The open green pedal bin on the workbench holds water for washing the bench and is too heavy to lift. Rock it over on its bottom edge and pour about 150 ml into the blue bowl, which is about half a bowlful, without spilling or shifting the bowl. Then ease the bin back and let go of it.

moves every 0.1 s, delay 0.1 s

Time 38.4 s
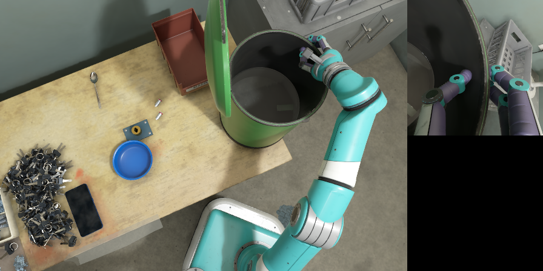C579 R565678342476557579551439560002t500489623i510510622m490500621e558660237

R499496498502502498500
R495494493503501498500
R488490486504501497500
R482485479505500496500t500525484i500481489m500482488
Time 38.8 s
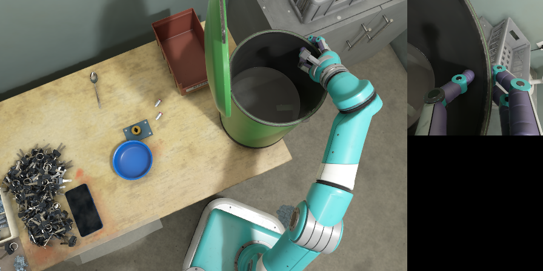C579 R564678341479556580552437558000t500494622i510514624m490503623e556658234

R478480475506499495500t500522486i500480490m500482489
R479479474507499495500
R482479475507501495500
R487477473507504495500
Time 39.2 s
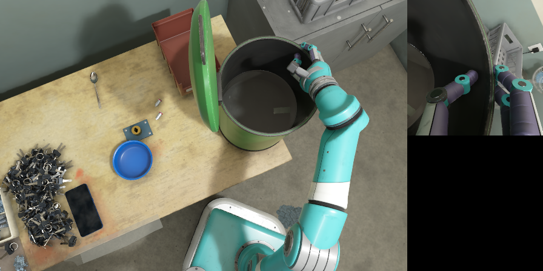C579 R558674334483552584549431553000t500496621i510516624m490505623e551652224

R493477471507508495500
R498479471506510495500
R499481473506509495500
R498483476505508496500
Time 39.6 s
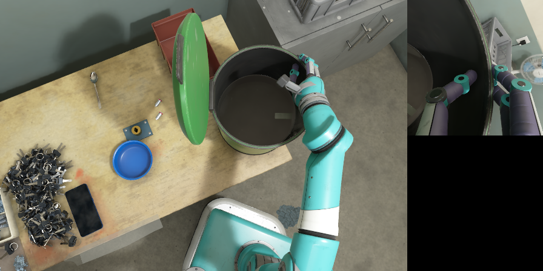C579 R556670325496548587550425544000t500495621i510515624m490504623e546648211

R497485479504508496500
R496485482504507496500
R496486483504506497500
R496486484504506497500
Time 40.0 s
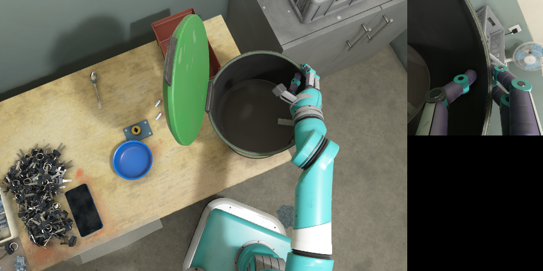C579 R556668319508546588551422536001t500495621i510515624m490504623e544647203

R496487484504506497500
R494487484504505497500
R494487484504505496500
R494488484504506496500
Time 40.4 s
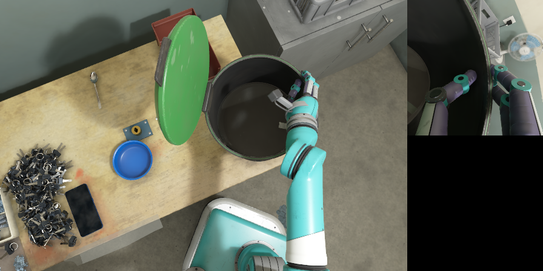C579 R556667314517545588553420530001t500495621i510515624m490504623e544646198

R493488484504506496500
R492487483504507496500
R490487482503508496500
R488487481503509496500
